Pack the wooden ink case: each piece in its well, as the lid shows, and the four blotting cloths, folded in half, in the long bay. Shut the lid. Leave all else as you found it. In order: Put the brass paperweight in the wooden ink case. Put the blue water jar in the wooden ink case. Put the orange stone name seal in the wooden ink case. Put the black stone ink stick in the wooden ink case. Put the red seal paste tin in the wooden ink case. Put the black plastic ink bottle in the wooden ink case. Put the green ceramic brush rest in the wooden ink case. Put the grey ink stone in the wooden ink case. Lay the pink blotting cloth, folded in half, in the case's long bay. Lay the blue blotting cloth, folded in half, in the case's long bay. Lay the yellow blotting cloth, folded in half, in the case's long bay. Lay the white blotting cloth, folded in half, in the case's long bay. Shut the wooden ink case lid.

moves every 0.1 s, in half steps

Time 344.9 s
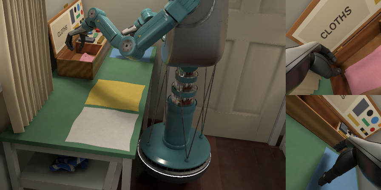C531 R488676669498600500403498525096t515487623i521606624m504606625e571648703 L423661614495600501599505488023t516472624i521434625m504434626e496632556

Re525514443
hold
hold
hold
hold
R504506503
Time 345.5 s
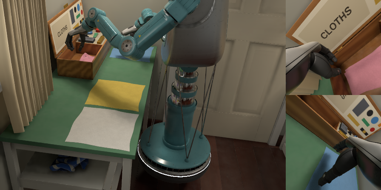C531 R488676669498600500403498525096t515487623i521606624m504606625e575650696 L423661614495600501599505488023t516472624i521434625m504434626e496632556

R505514505
R509524507
R511534508
R515542510
R517546511
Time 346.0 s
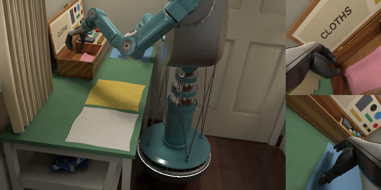C531 R491684671498600500403498525096t515487623i521606624m504606625e580648698 L423661614495600501599505488023t516472624i521434625m504434626e496632556

R515542510
R513536508
R509526505
R505514505
R502506502
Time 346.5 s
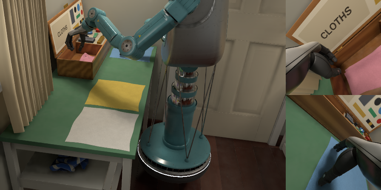C531 R493691673498600500403498525096t515487623i521606624m504606625e584647699 L423661614495600501599505488023t516472624i521434625m504434626e496632556

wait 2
R500500500
hold
R500504500
R500508500
R500510500500500498500
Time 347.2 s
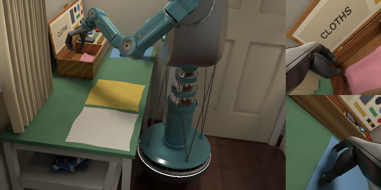C531 R493693673498600500403498525096t515487623i521606624m504606625e584647699 L423661614495600501599505488023t516472624i521434625m504434626e496632556

R500508500
R500506500
Rm501501500
R500506500
hold
Rt500501500m501502500
hold
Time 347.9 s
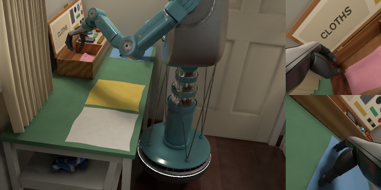C531 R493693673498600501403498525096t515487623i521606624m504605625e584647698 L423661614495600501599505488023t516472624i521434625m504434626e496632556

hold
R500504498500500500500
R501504496m501502500
R500504490t501502501m501502500
R497504481
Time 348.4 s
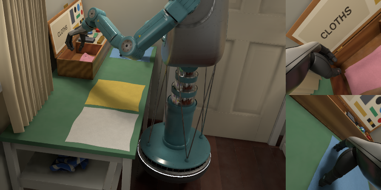C531 R493693673498600501403498525096t514487622i521606624m504607625e584647698 L423661614495600501599505488023t516472624i521434625m504434626e496632556

R496504475t503502501
R497504467
R496504463t505503501m501499500
R496504461t506502501
R494504461t507502501m501498500
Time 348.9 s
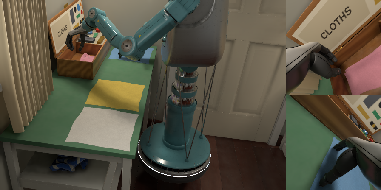C531 R492693665498600501403498525096t512488623i521606624m504608625e582649692 L423661614495600501599505488023t516472624i521434625m504434626e496632556

R494504461t507502501
R496504461t508502501
R496504461
R496504459t508502500m500498501
R496504459
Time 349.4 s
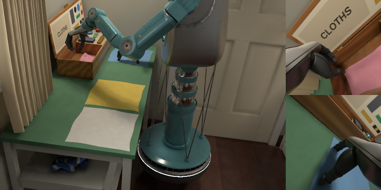C531 R491693655499600501403498525096t515488623i521606624m504607625e580651684 L423661614495600501599505488023t516472624i521434625m504434626e496632556

R494504459
R494504461t504502500
R496504461t503502500
R496504461t503502500
R496504461
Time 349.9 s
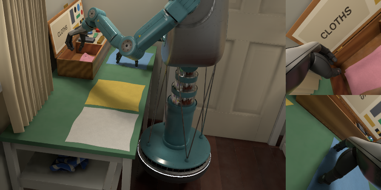C531 R490693646498600501403498525096t518491623i521606624m503607625e578652676 L423661614495600501599505488023t516472624i521434625m504434626e496632556

R496504461t502501500m502498500
R496504461t502500500
R494504461
R494504461t502500500
R496504461e482500483
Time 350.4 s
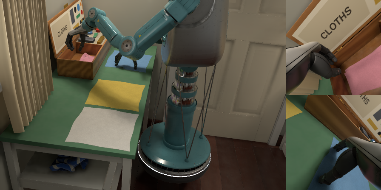C531 R488693637498600501403498525096t516491623i521606624m504606625e575652669 L423661614495600501599505488023t516472624i521434625m504434626e496632556

R496504461e477500490
R496504461t502501500m501500500e475500494
R496504461e470502495
R496504461m501500501e468502497
R494504461e466502497
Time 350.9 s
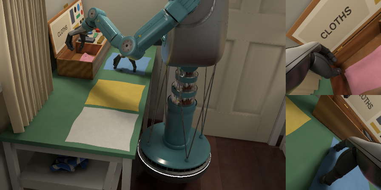C531 R487693627498600501403498525096t515492622i521606624m504606625e569652668 L423661614495600501599505488023t516472624i521434625m504434626e496632556

R494504461e466500497
R496504461e464500496
R496504461e462498496
R496504461m501498500e464498494
R497504465e466496495
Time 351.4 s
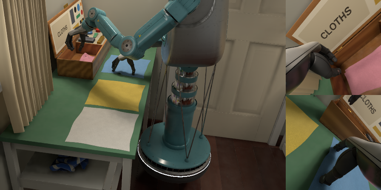C531 R486693619498600501403498525096t515492622i521606624m504607626e559652666 L423661614495600501599505488023t516472624i521434625m504434626e496632556

R500500500500500500500m501498500e500500500
Rt504500500
hold
Rt500499501m499500500
Rt497496501m499501500
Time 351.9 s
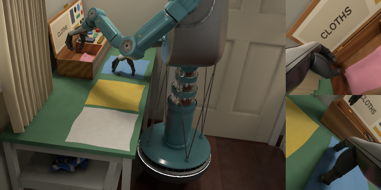C531 R486693618498600501403498525096t519492622i521606624m505605626e559652666 L423661614495600501599505488023t516472624i521434625m504434626e496632556

hold
Rt497497499
Rt497498499
R500502500500500498500
R500500500499500496500e489500506
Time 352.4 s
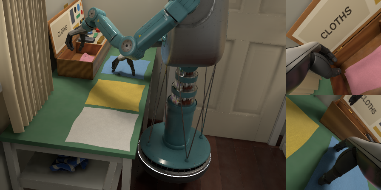C531 R486693618499600501403498525096t516488623i521606624m504606626e559652666 L423661614495600501599505488023t516472624i521434625m504434626e496632556

R498498500497500493500e482500511
R498498502497500493500e480500511
R498498502499500494500t501500500e482498509
R498498502499500494500e480498509
R498498500497500491500e480498509
